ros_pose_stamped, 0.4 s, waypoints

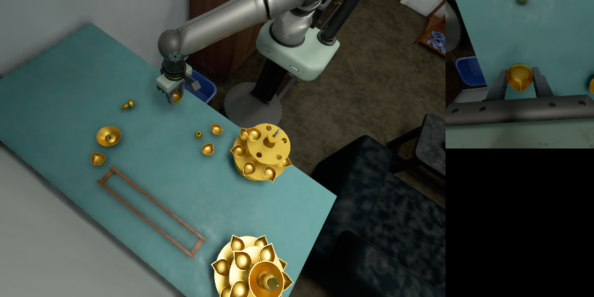R 618 -143 120, 1 -1 -100, 100 -5 1, 40. Camera 968 186 808, -39 -12 -91, -58 80 15
pose: {position: {x: 0.6175, y: -0.1429, z: 0.1200}, orientation: {x: 0.724, y: 0.689, z: 0.000, w: 0.004}}
gripper: {position: 0.0401}

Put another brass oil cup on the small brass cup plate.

pose: {position: {x: 0.6440, y: -0.0679, z: 0.1783}, orientation: {x: 0.494, y: 0.870, z: 0.000, w: 0.001}}
gripper: {position: 0.0302}
